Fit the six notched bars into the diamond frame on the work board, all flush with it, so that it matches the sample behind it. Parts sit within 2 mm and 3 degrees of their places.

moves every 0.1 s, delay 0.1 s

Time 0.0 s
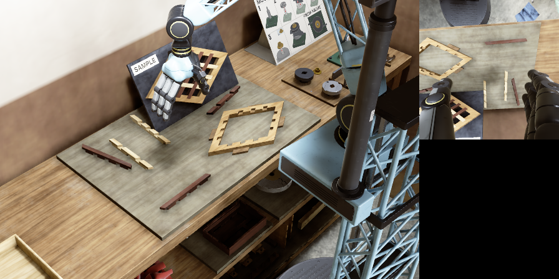C540 R481785639499600500424499436152t500408676i530590678m500590678r470590678e577651632

hold
Ri500503499r500503499
Ri500513494r500513494
Ri500520490r500520490
Ri500528482r500528482
Ri500522485r500522485
Ri500515489r500515489
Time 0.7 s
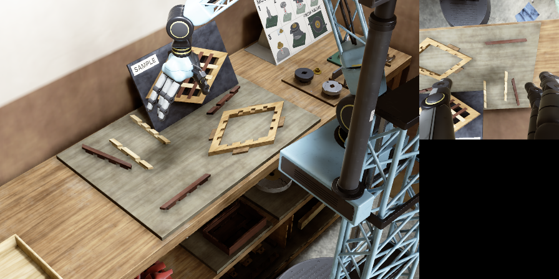C540 R481785639499600500424499435152t500407676i530613666m500590678r470613666e577651632

Ri500508494r500508494
hold
hold
R497504500t500504500m500497500
R493510501500501500500t500507500m500493500
R487520502502506502500t500510500m500490500
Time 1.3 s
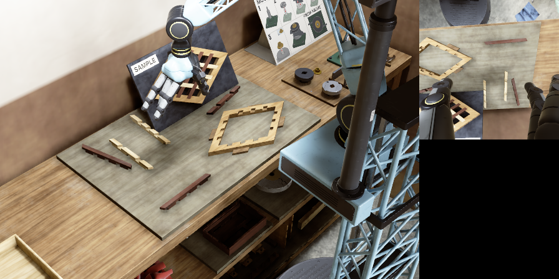C540 R480786639499600500424499436152t500409676i530625657m500588678r470625657e577651633

R481528503504512505500t500511500m500489500
R478531502506517506500t500510499m500490499
R479530502508520507500t500508499m500490499
R480527501509521507500t500506499m500490499
R482525501510520507500t500506500m500489500e473509482
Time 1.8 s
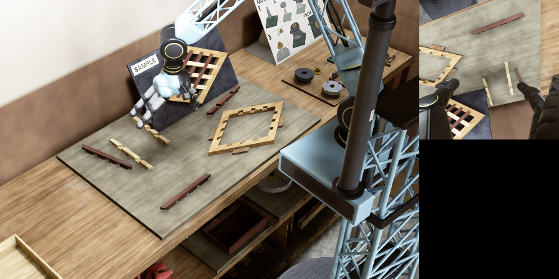C540 R470801640493599509409498458124t500424676i530625657m500571678r470625657e565656632

R483524501510519506500t500507500m500489500
R483524502510519505500t500508500m500488500
R483523501510519504500t500509500m500488500
R482524501511520503500t500509500m500488500
R480526501512521503500t500509500m500488498
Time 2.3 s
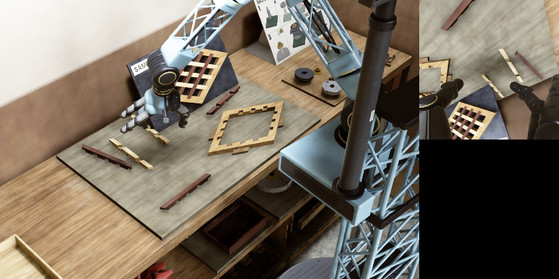C540 R461813641492596528401495491098t500433676i530625657m500555678r470625657e549663622

R478529501513522502500t500509500m500488492
R476530502513524501500t500509500m500488487
R475530505513525500500t500509500m500489485
R476528510513524498500t500509500m500490490
R477526515513524497500t500510496m500491494
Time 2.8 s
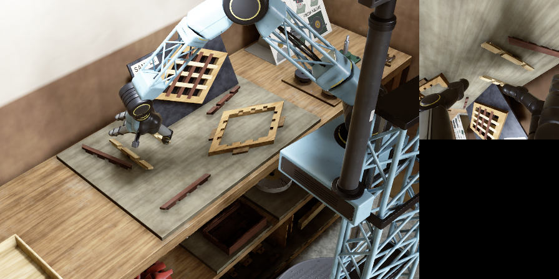C540 R450828643508588547405492531066t500445676i530625657m500535663r470625657e526680608

R478522521513524496500t500511491m500490498
R480517527512523495500t500511486m500494499
R485509532511523494500t500511485m500495500
R489503536511524494500t500510489m500495500
R492498537510523493500t500509494
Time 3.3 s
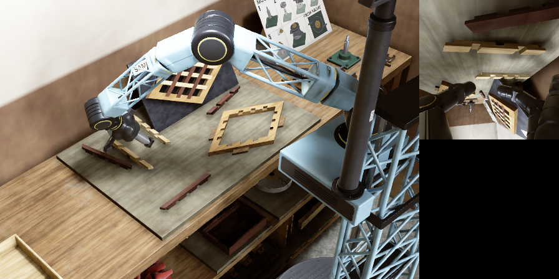C540 R441837656538575554426490567039t500463661i530625657m500525660r470625657e506709605

R494495538508521492500t500507498
R496492539506518493500t500506500
R498491542505513494500t500505501
R498491540503508496500t500505501
R499492532t500505500
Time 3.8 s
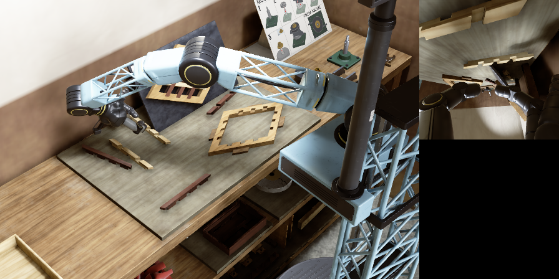C540 R439833676562564546449488585026t500472657i530625657m500521660r470625657e497736616

R500494520t500499500
R500497508t500501499i500498501m500496499r500498501
Rt500501500i500499500m500499500r500499500
Rt500501500
Rt500504499i500499502m500496498r500499502
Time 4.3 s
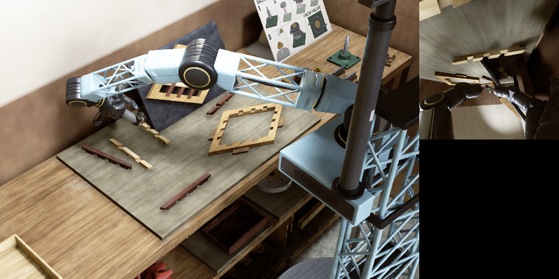C540 R439832683563563545451488586021t500475657i530623658m500519659r470623658e497741622

Rt500502500i500501499m500501500r500501499
Rt500501501m500503501
R501501493t500500501
R502503484
R503507469i500501500m500501500r500501500
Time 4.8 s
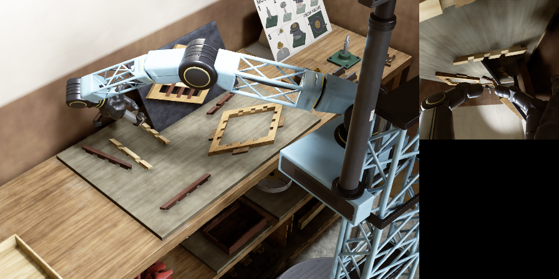C540 R439832681563563545450488586022t500476658i530624657m500521660r470624657e497741621

R504510457
R507513446e500487475
R510514442
R517514450499504503500
R524512462498509506500
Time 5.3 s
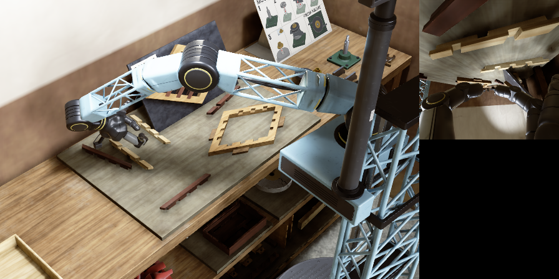C540 R442838657563563545450488586022t500476658i530625657m500522660r470625657e497735609

R527508479496516511500
R527505492495521515500
R526503502496524517500
R526502506497524518500
R526501508499524518500
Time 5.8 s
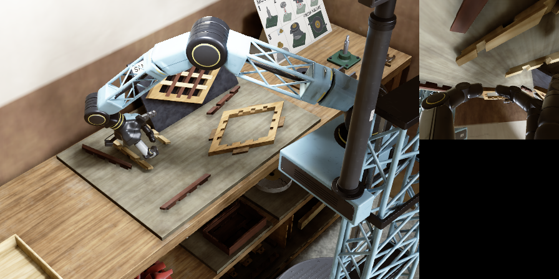C540 R454842648559576526478485596022t500476658i530625657m500522660r470625657e502717611

R526500510500524518500
R525501513502524518500
R523501516504524517500
R517501519505524517500
R511501522506523516500
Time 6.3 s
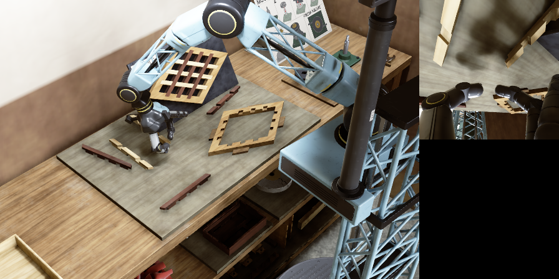C540 R467844654537593506529482594022t500476658i530625657m500522660r470625657e515697619

R503501524508523516500
R496501524509523515500
R487500524509520512500
R482500526508516509500
R481500523506510506500
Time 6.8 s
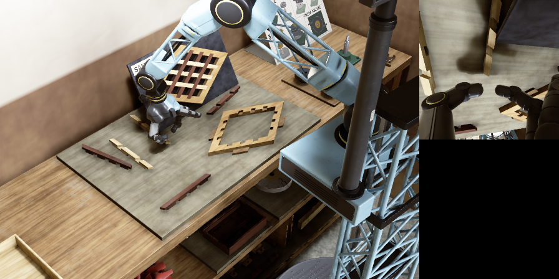C540 R465844667516598509567483572022t500476658i530625657m500522660r470625657e520689620

R484500518
R491499510
R497500504
hold
hold
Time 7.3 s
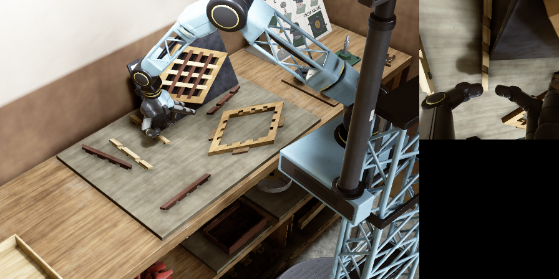C540 R460844673513598512572483567022t500476658i530625657m500522660r470625657e518692621

R500507500
R499514501
R499521500e492514506
R499521500500501500500e492514506
R500517500
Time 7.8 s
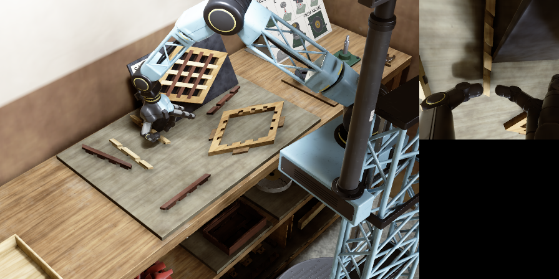C540 R459851673513598512572483567022t500476658i530625657m500522660r470625657e516695622

R499509500
R500504500
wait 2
Rt500502500m500498500
Rt500505500m500495500
Rt500505500
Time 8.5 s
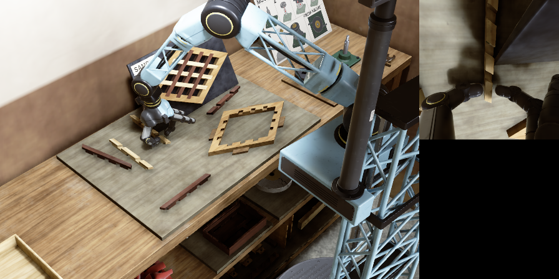C540 R459854673513598512572483567022t500477658i530625657m500522660r470625657e514699623

Rt500504500m500495500
Rt500504500m500495500
Rm500495500
Rt500504500m500495500
Rt500500499m500498499
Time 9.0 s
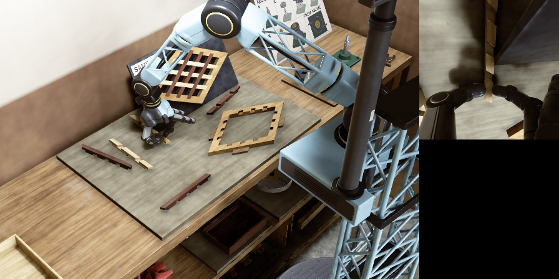C540 R459854673513598512572483567009t500482659i530625657m500515660r470625657e514699623

R500500500t500502498i500498502m500495497r500498502
Ri500496504r500496504
Rt500504498i500495504m500494497r500495504
Ri500495504m500493497r500495504
Ri500495504r500495504
R501500499t500505497i500492506m500492496r500492506
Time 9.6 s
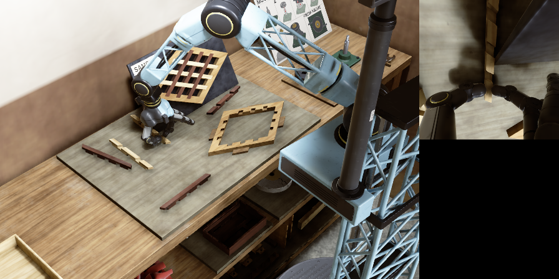C540 R459854673513598512572483567009t500482658i530619662m500514660r470619662e514699623

R505499494
R510499487t500506497i500493505m500490495r500493505
R517498477i500494504r500494504
R521498470t500507496i500494504m500489494r500494504
R524499466i500494504m500488494r500494504
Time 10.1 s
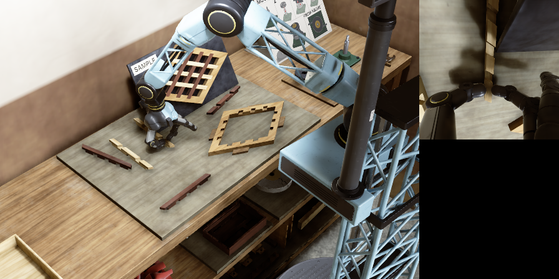C540 R464854666513599512572483567008t500482658i530609669m500514660r470609669e515696620

R524500466t500508496i500494503r500494503
R520501473
R514501481t500506497i500498501m500491495r500498501
R507501490t500502499i500502499m500497498r500502499
Rt500499500i500503499m500500499r500503499
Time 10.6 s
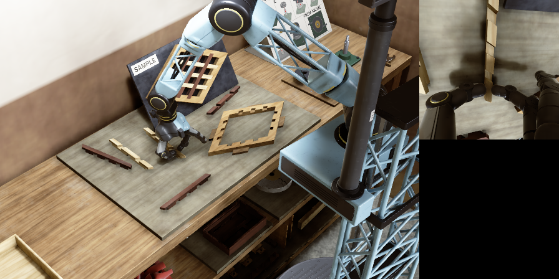C540 R474854653512598512572483567008t500482658i530603673m500514660r470603673e519689611

Rm500501500
Rt500498500m500501500
Rt500498500m500502500
Rt500496500m500504500
Rt500495500i500506496m500506500r500506496
Rt500497500i500511492r500511492
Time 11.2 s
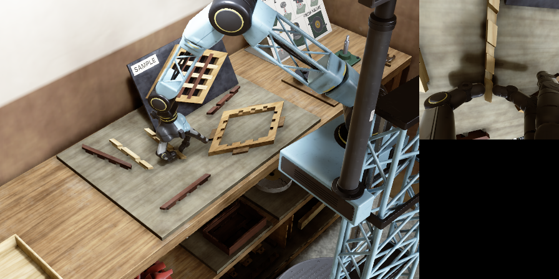C540 R474854652513598512572483567014t500480658i530606672m500517660r470606672e519689610

Ri500515489r500515489
Rm500501500
Ri500509493r500509493
Rr500505495
Ri500503497
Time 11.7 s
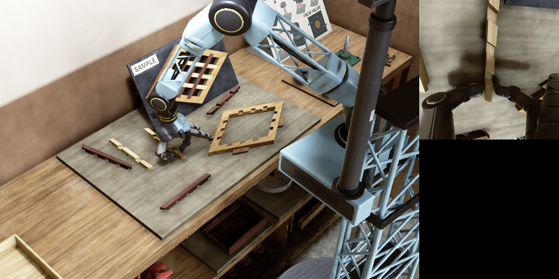C540 R474854652513598512572483567020t500477658i530622659m500521660r470622659e519689610

Ri500502498r500503497
Ri500503497r500503497
Rr500503497
R500498500r500503497
R499492501r500503497
R497484504r500503497
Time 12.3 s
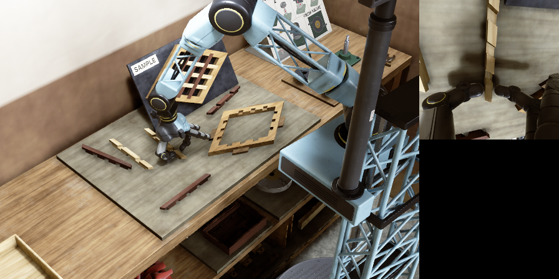C540 R474854652513598512572483567020t500477658i530622660m500521660r470619662e519689610

R487479515
R476478527r500507494e502500516
R468484536
R467491537r500507494
R473496529500499500500
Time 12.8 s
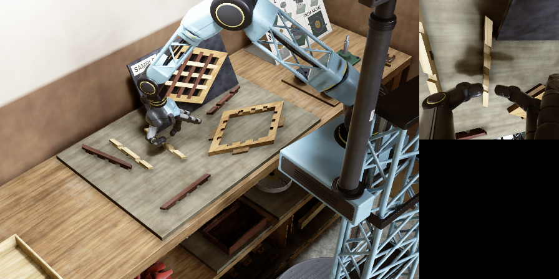C540 R463845664513598512572482567020t500477658i530622659m500521660r470623659e520688615

R482498520500499500500
R491498510
hold
hold
hold
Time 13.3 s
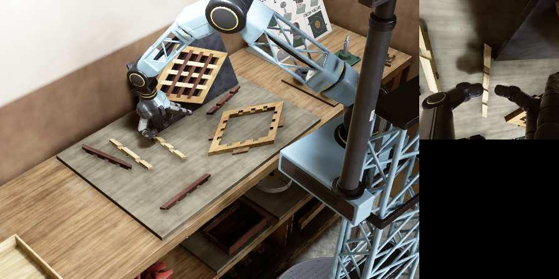C540 R457844671513598512572482567020t500477658i530622659m500521660r470625657e517693620

R501507501
R501514501500501501500
R501521501
R501521501
R501517500
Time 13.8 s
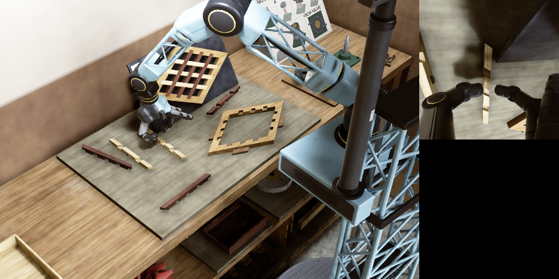C540 R457850671513599512573483567020t500477658i530622659m500521660r470625657e516696621

R500509500
R500504500
hold
hold
Rt500502500i500503497m500498500
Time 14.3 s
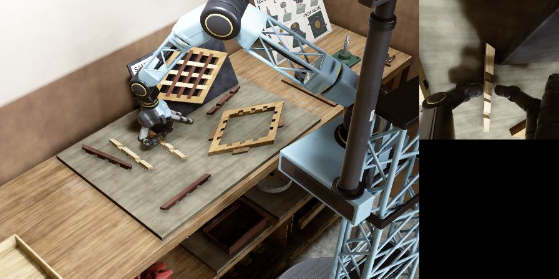C540 R457854671512599512573483567020t500477658i530622659m500521660r470625657e514699622

Rt500505500m500495500
Rm500495500
Rt500505500i500503497m500495500
Rt500504500m500495500
Rt500504500m500495500
Rt500500499m500498500
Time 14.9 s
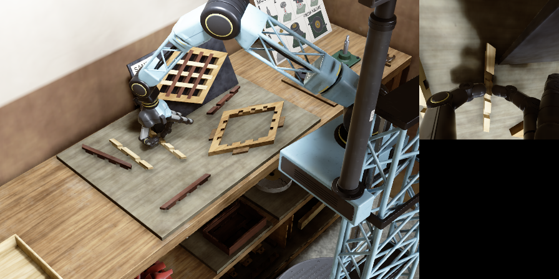C540 R457854671512599512573483567009t500483659i530621660m500514661r470625657e514699622

Rt500501498i500503497m500496497r500499501
Rt500503497i500499500m500493495r500496504
Rt500505496i500495504m500490494r500491507
Ri500493505m500491495r500491508
Rt500507496i500494504m500490495r500492506
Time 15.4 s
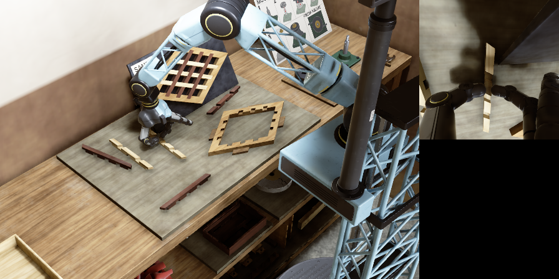C540 R457854671512599512573483567008t500482658i530616664m500513660r470621660e514699622

Ri500496503r500492506
Rr500492505
Ri500502499r500492505
R500498500r500492505
R500491499r500492505
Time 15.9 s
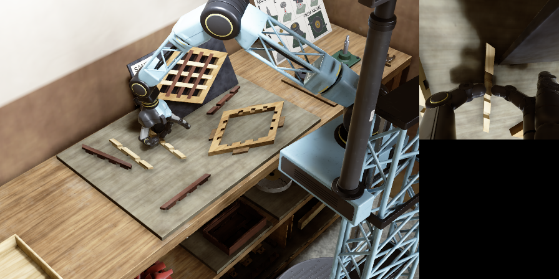C540 R457854671512599512573483567008t500482658i530608670m500513660r470607670e514699622

R501482494
R503476479500497500500
R507475464500492500500
R522479460500484500500
R539484469500478500500
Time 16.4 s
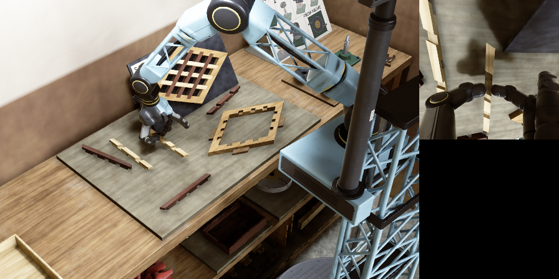C540 R459844661511599513567483572008t500482658i530608670m500513660r470600674e518691616

R554490493499475499500e533465507
R560495516499474499500
R562499530499473499500
R561499532498473500500
R559499532499474500500
